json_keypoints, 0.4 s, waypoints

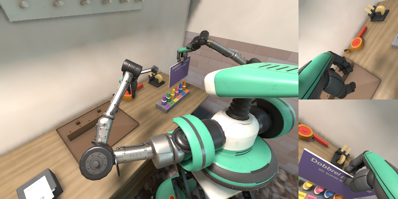R 595 -74 329, 10 -4 -99, 92 38 7, 0, tips 14 39 124, 24 51 125, 5 53 125, -10 43 56, -22 42 51. L 401 326 292, 0 1 -100, -100 0 0, 25, tips 15 -27 124, 24 -67 126, 6 -67 125, -10 -40 66, -21 -39 59. Base. Camera -159 440 717, 72 -27 -63, -34 -94 2
{"right": {"points": [583.5, -69.2, 448.4, 585.7, -77.5, 328.3, 604.2, -69.9, 329.7], "thumb": [14.2, 39.1, 124.0], "index": [23.5, 51.3, 125.3], "middle": [4.8, 52.7, 125.4], "ring": [-10.1, 43.1, 55.9], "little": [-21.8, 41.6, 50.8]}, "left": {"points": [401.6, 324.7, 412.4, 379.0, 325.8, 292.4, 423.8, 325.6, 292.4], "thumb": [14.6, -27.0, 123.8], "index": [23.7, -66.9, 125.7], "middle": [6.2, -66.7, 124.8], "ring": [-10.0, -40.5, 66.0], "little": [-21.4, -39.2, 59.2]}, "base": [0.0, 0.0, 0.000]}

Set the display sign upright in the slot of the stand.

{"right": {"points": [608.7, -26.3, 421.4, 614.0, -34.9, 301.4, 631.6, -25.5, 303.2], "thumb": [17.2, 60.1, 115.0], "index": [20.4, 39.8, 120.4], "middle": [5.8, 41.7, 119.4], "ring": [-10.4, 42.5, 56.2], "little": [-21.5, 41.6, 50.8]}, "left": {"points": [401.3, 324.7, 412.5, 379.1, 325.6, 292.5, 423.1, 325.5, 292.4], "thumb": [14.8, -26.8, 123.8], "little": [-21.1, -39.3, 59.2]}, "base": [-0.1, 0.1, 0.000]}
